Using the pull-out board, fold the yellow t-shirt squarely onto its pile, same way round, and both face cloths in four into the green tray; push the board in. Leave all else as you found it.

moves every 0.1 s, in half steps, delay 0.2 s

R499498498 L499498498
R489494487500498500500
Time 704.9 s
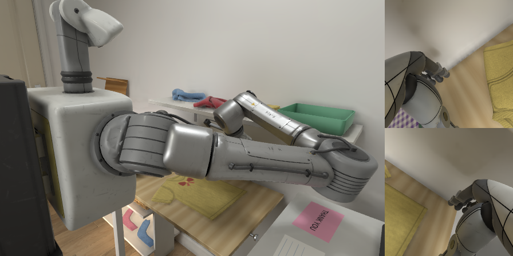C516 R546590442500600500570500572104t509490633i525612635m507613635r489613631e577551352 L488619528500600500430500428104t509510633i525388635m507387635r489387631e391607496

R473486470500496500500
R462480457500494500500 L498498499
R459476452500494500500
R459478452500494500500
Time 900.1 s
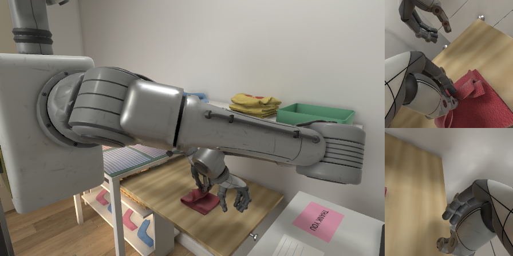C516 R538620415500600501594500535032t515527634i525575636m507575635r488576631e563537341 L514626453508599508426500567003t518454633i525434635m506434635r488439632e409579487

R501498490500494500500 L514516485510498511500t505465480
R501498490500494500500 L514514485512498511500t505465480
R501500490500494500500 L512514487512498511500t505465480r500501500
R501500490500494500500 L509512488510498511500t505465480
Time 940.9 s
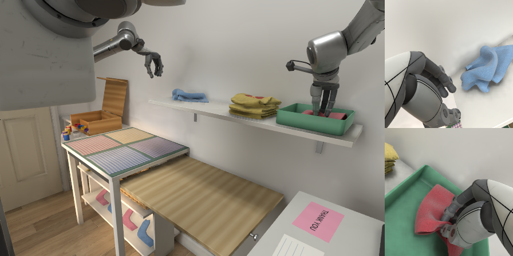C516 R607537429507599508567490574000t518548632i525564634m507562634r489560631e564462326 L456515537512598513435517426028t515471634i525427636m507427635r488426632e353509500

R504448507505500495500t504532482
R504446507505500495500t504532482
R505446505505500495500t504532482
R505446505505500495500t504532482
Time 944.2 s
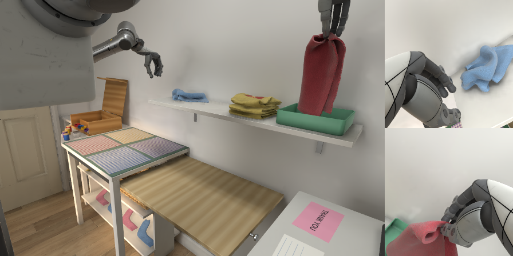C516 R599477423519596520564472571000t518549632i524565635m507561635r489559631e556439308 L455516537512598513435517426028t515471634i525427636m507427635r488426632e353509499

R464502464499500502500t504532481
R464500464t504532481
R466500464t504532481
R467502467t504532481
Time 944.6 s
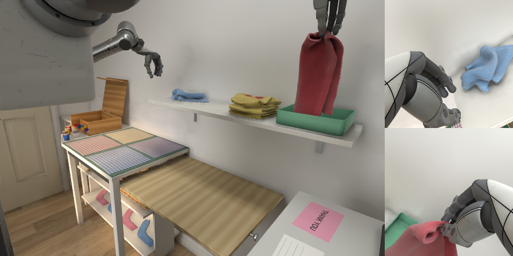C516 R592477416520596520564472571000t518549632i524565635m507561635r489559631e553438300 L455515537512598513435517426028t515471634i525427636m507427635r488426632e353509499

R471506470t504532481
R477512477t504532481
R484518483t504532481
R488522489t504532481
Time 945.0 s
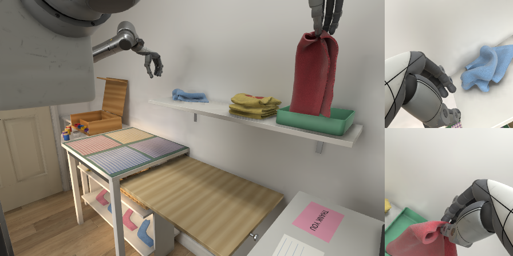C516 R586478409520596520564472571000t518549632i524565635m507561635r489559631e550438293 L455515537512598513435517426028t515471634i525427636m507427635r488426632e353509499

R492526492t504532481
R491526494t504532481
R491524494t504532481
R493514494t504532481
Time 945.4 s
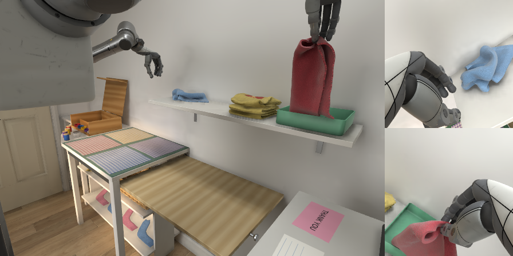C516 R583483407519596520564472571000t518549632i524565635m507561635r489559631e549438291 L456515537512598513435517426028t515471634i525427636m507427635r488426632e353509499

Rt504532481
R499498498t504532481
Rt504532481
Rt504532481
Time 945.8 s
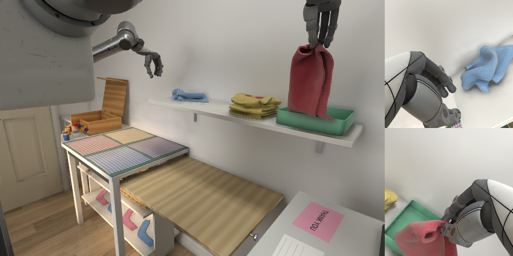C516 R583486406519596520564472571000t518549632i524565635m507561635r489559631e549439290 L456515537512598513435517426028t515471634i525427636m507427635r488426632e353509499

Rt504532481
Rt504532481
Rt504532481
Rt504532481
R500502500t504532481
R507514506t504532481
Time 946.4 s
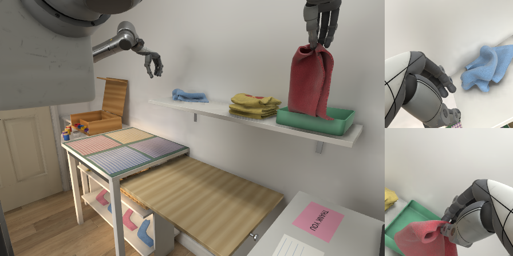C516 R583486406519596520564472571000t518549632i524565635m507561635r489559631e549439290 L455515537512598513435517426028t515471634i525427636m507427635r488426632e353509499

R511526513t504532481
R516532519t504532481
R517532521t504532481
R519530522t504532481
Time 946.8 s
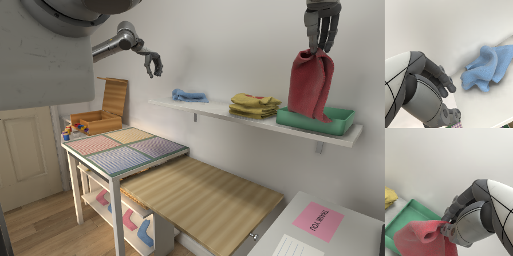C516 R585490408519596520564472571000t518549632i524565635m507561635r489559631e550440292 L455515537512598513435517426028t515471634i525427636m507427635r488426632e353509499

R521528522t504532481e516506533
R523528523t504532481
R525526525t504532481
R524528527t504532481
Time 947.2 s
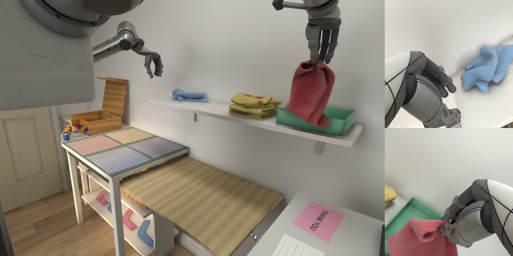C516 R589497413519596520564473571000t518549632i524565635m507561635r489559631e553442298 L456516537512598513435517426028t515471634i525427636m507427635r488426632e353509499

R524528527t504532481
R524528527t504532481
R525528525t504532481
R525526525t504532481
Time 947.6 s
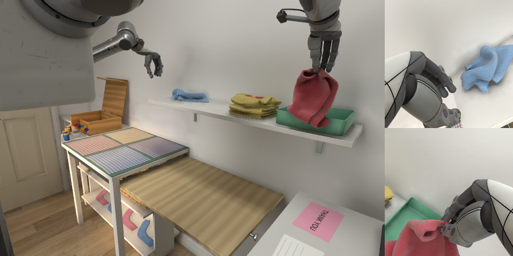C516 R595503419519596520564473571000t518549632i524565635m507561635r489559631e557444304 L456515537512598513435517426028t515471634i525427636m507427635r488426632e353509500

R524524527503500497500t504532481
R524524527t504532481
R525524525503502497500t504532481
R525524525t504532481
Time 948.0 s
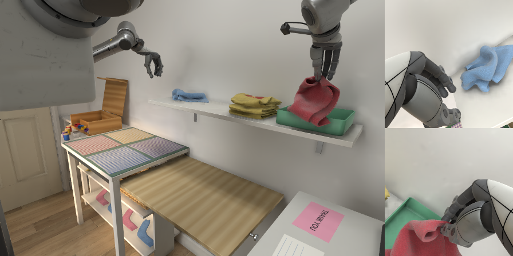C516 R601509425520596521564472571000t518549632i524565635m507561635r489559631e560448311 L455515537512598513435517426028t515471634i525427636m507427635r488426632e353509500

R525522525503500497500t504532481
R524520527503500497500t504532481
R524516527505500495500t504532481
R526510525505500495500t504532481
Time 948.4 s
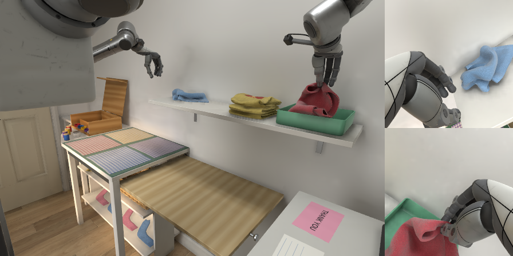C516 R606514430521595522564470571000t518549632i524565635m507562635r489559631e562452317 L455515537512598513435517426028t515471634i525427636m507427635r488426632e353509500

R525506525506500493500t504532481
R525502525506500493500t504532481
R524498527508500494500t504532481
R523494524508500494500t504532481
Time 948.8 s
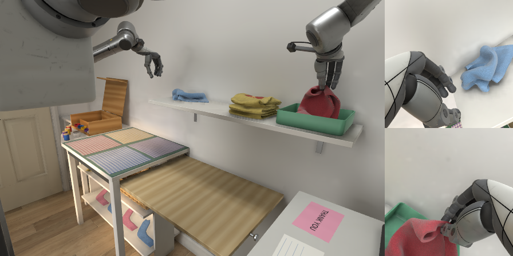C516 R612517436524594525563465570000t518549632i524565635m507562635r489559631e563455323 L455515537512598513435517426028t515471634i525427636m507427635r488426632e353509500

R518492519506500493500t504532481
R513486512t504532481
R506480508503500497500t504532481
R501474504t504532481
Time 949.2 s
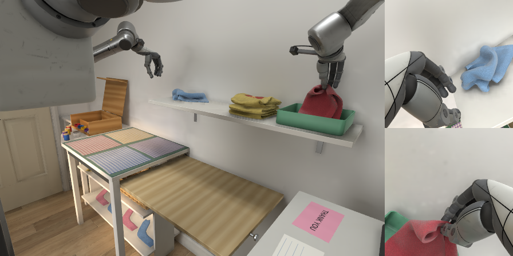C516 R617516441527592529561460568000t518549632i524565635m507562635r489559631e564458328 L456516537512598513435517426028t515471634i525427636m507427635r488426632e353509500

R500474500t504532481
R499474498t504532481e498486506
R499478498t504532481
R498484499t504532481
